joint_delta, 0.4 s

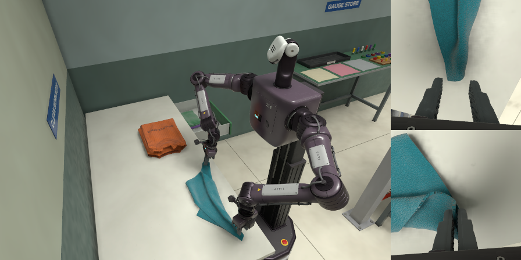R joints 84 52 -125 124 -50 -38 -15, 354 -190 877, 26 0 -97, -21 -98 -6, 5. L joints 84 61 -119 111 -57 -15 -121, 379 275 869, 2 -1 -100, -98 -21 -2, 33. Torso joints 826. Base. Camera 796 776 1921, -30 -74 -60, -92 39 -3

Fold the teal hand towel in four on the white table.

R501500501501498501502499 L515490531501448528681500
